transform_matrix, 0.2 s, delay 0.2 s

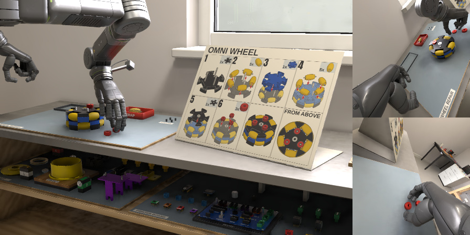R 441 -212 30, -1 0 -100, -55 -83 0, 33, tips 15 22 124, 24 71 125, 7 71 125, -10 40 66, -21 39 60. L 423 154 135, -1 0 -100, -87 49 1, 14, tips 17 -27 106, 17 -67 108, 6 -44 74, -10 -40 66, -21 -39 60. Base. Camera -662 -1024 361, 86 47 -22, 48 -88 -1
right matrix: 0.833 -0.553 -0.006 0.441 -0.553 -0.833 -0.002 -0.212 -0.004 0.005 -1.000 0.030; gripper: 0.033; thumb: 0.015 0.022 0.124; index: 0.024 0.071 0.125; middle: 0.007 0.071 0.125; ring: -0.010 0.040 0.066; little: -0.021 0.039 0.060
left matrix: -0.494 -0.869 -0.006 0.423 -0.869 0.494 0.000 0.154 0.003 0.005 -1.000 0.135; gripper: 0.014; thumb: 0.017 -0.027 0.106; index: 0.017 -0.067 0.108; middle: 0.006 -0.044 0.074; ring: -0.010 -0.040 0.066; little: -0.021 -0.039 0.060
base: 0.000 0.000 0.000

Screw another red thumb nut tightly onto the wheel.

right matrix: 0.834 -0.552 -0.004 0.440 -0.552 -0.834 0.000 -0.211 -0.003 0.003 -1.000 0.025; little: -0.021 0.040 0.059
left gripper: 0.013
